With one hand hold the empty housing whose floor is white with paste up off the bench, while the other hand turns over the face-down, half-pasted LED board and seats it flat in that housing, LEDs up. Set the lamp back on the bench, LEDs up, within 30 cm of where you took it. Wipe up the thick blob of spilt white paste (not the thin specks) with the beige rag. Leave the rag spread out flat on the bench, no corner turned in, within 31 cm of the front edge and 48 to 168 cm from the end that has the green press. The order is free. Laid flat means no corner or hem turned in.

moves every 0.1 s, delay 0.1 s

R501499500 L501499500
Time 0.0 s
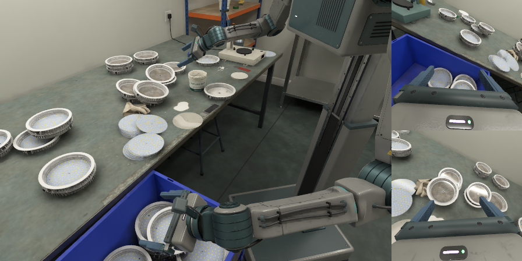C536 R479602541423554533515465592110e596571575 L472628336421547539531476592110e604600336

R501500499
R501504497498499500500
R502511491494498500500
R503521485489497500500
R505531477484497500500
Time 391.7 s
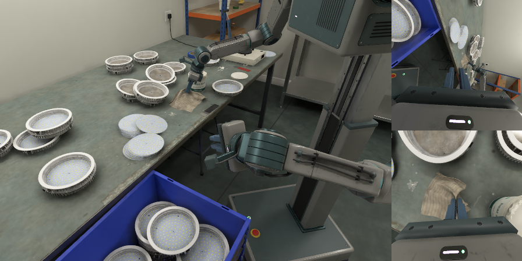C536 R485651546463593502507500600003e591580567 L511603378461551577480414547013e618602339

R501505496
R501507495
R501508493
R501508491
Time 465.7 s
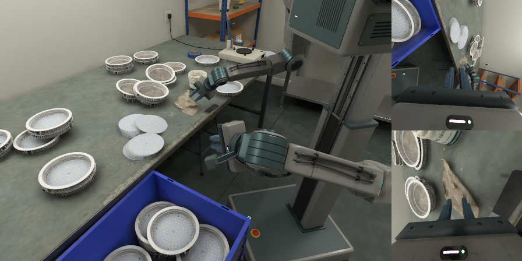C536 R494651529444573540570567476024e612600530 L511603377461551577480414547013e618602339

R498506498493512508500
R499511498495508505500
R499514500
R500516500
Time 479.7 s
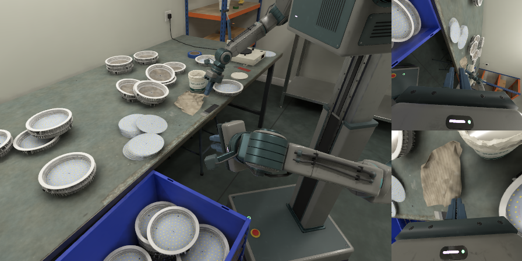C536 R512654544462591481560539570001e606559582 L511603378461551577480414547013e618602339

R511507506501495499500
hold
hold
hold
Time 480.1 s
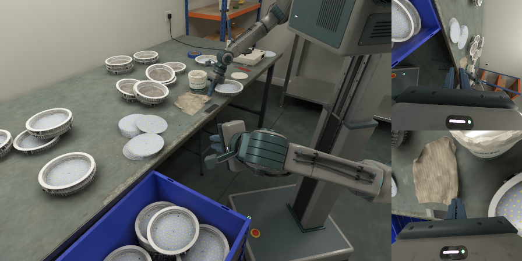C536 R515657546465591480555538574001e607558582 L511603378461551577480414547013e618602339

R501499500
hold
hold
R502500501501500500500
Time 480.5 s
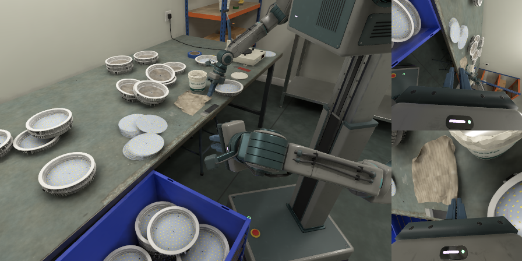C536 R516658546465591480555537575001e607558582 L511603378461551577480414547013e618602339

R503501502502500500500
R506504503505499500500
R508506504506499499500
R509508505508499498500
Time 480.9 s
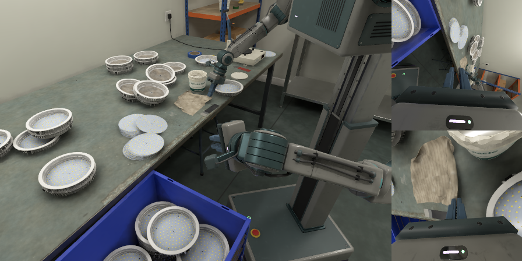C536 R516658547465592482555536575001e607558582 L511603378461551577480414547013e618602339

R508508505507500497500
R506507504506500497500
R504505502505500498500
R503503501503500498500
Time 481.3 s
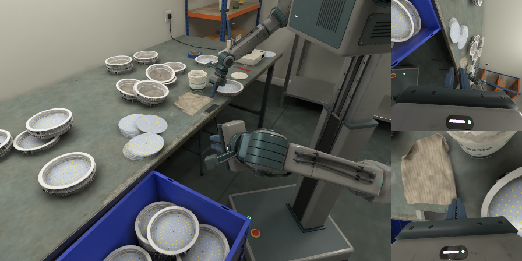C536 R518661549467594489555529578001e609561579 L511603378461551577480414547013e618602339

hold
hold
hold
hold
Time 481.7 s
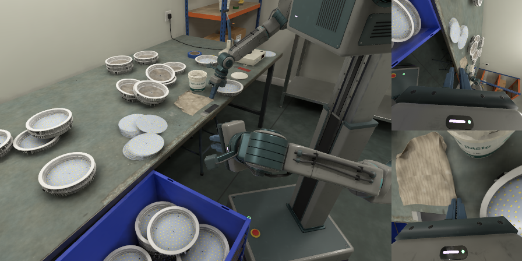C536 R519662549469595491556526579001e609563578 L511603378461551577480414547013e618602339

R501499499500500501512
hold
hold
R501498500500500500500
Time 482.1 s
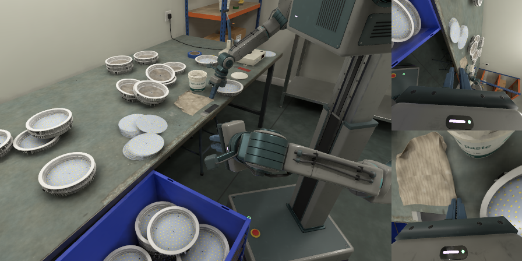C536 R519662549469595491556526579001e610563578 L511603378461551577480414547013e618602339

hold
hold
hold
hold
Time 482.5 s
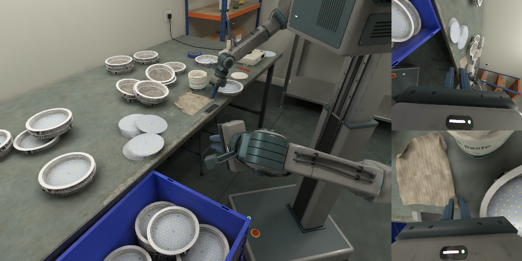C536 R519662549469595491556526579013e610563578 L511603378461551577480414547013e618602339

hold
hold
R501498500
R501495500501500500500
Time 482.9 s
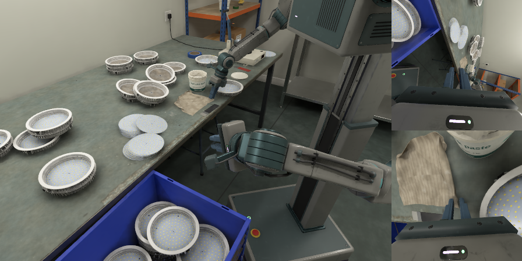C536 R519662549469595491556526579013e610563578 L511603378461551577480414547013e618602339

R501490500502500500500
R502484500504500500500
R501479498506501501500
R498476492508501502500
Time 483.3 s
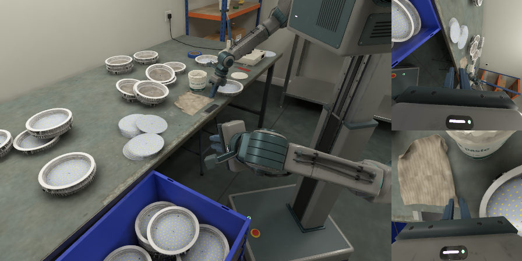C536 R519660549469595493556524579013e609561580 L511603378461551577480414547013e618602339

R492474484511501504500
R486475474515501507500
R481475466518501509500
R477475460520502511500
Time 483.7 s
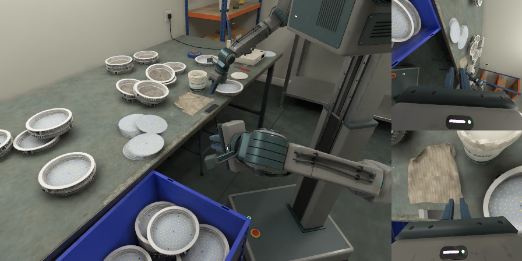C536 R517653545465594503555518581013e610562579 L511603378461551577480414547013e618602339

R476475459520502511500
R477475460519502511500
R480478465517502509500
R485483472514502507500
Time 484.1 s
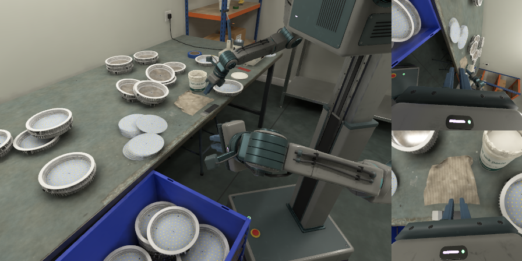C536 R510646533455586523555507583013e617584556 L511603378461551577480414547013e618602339

R490489481510501505500
hold
hold
R500498500
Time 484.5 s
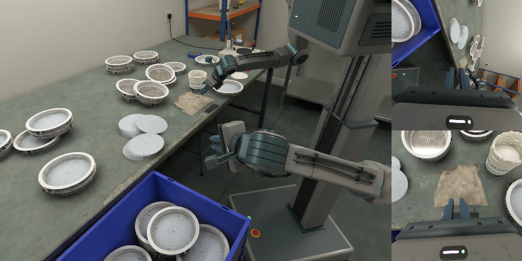C536 R506641525450580534556500583013e619595537 L511603377461551577480414547013e618602339

hold
hold
R499500500498502501506
R496500502496505502500
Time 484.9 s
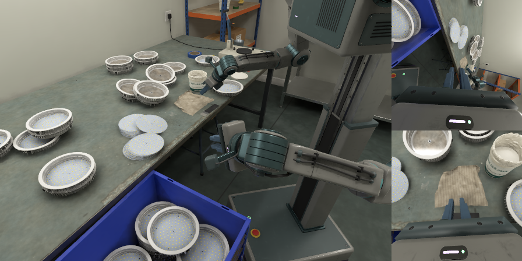C536 R506641525449579534556500583013e619596536 L511603378461551577480414547013e618602339

R492502504493510503500
R488504506490514504500
R485505508488518505500
R484506508487520505500
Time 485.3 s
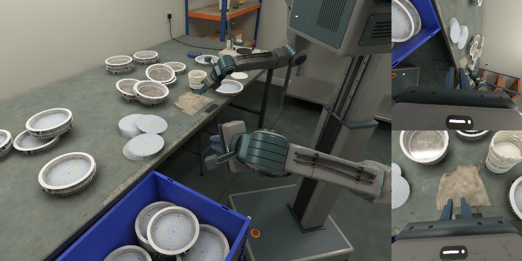C536 R503642526450580534563506578019e616596537 L511603377461551577480414547013e618602339

R483506508486521505500
R483506508486521505500
R482506509486521506500
R482506509486521506500
